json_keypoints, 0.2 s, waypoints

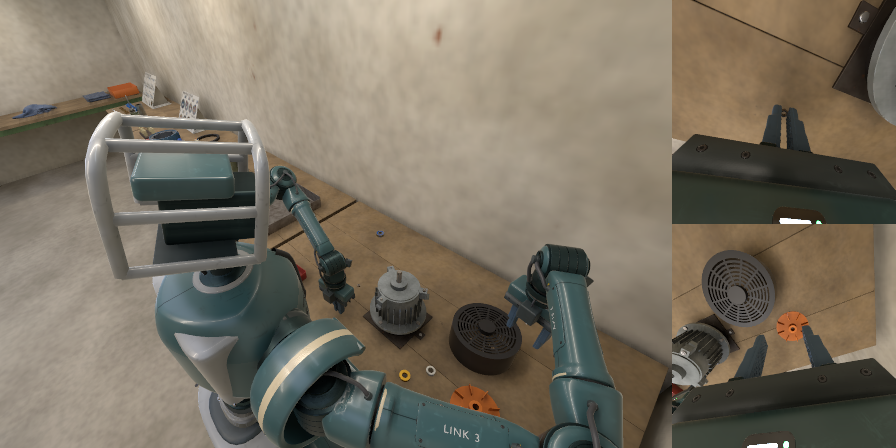R 476 -361 252, 0 1 -100, -16 -99 -1, 50. L 317 96 40, 0 -1 -100, 14 -99 1, 9. Base. Camera -29 -423 869, 46 64 -61, 76 -64 -10
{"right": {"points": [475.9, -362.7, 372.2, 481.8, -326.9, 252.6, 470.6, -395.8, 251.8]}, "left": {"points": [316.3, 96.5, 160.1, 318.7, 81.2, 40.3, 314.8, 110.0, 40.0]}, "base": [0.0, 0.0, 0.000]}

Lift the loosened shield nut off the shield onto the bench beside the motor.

{"right": {"points": [475.9, -362.7, 372.7, 481.8, -327.0, 253.0, 470.6, -395.9, 252.3]}, "left": {"points": [316.9, 96.2, 142.3, 317.4, 85.1, 22.4, 317.1, 105.6, 22.2]}, "base": [-0.1, 0.0, 0.000]}
